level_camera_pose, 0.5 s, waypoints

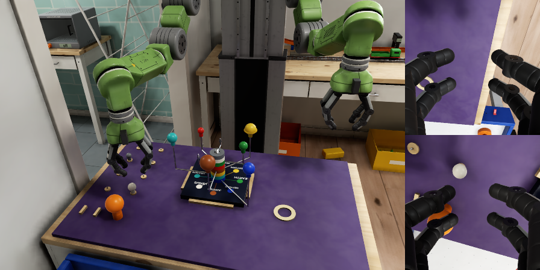R -216 505 686, 1 100 1, 99 -1 17, 35, tips 18 -25 146, 18 26 146, -18 25 147, -18 -25 146. L 349 424 731, 0 100 0, 99 0 -15, 38, tips 19 27 146, 18 -27 146, -18 -27 146, -18 27 146. Base. Camera 1408, -3 52 85, 100 6 0
R446626421501600501599499517035t500500500i500500500m500500500r500500500 L587606433500600500599500485038t500500500i500500500m500500500r500500500 B500500500

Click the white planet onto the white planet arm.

R441634421500600500598500519036r500501500 Lt500499500m500501500r500499500
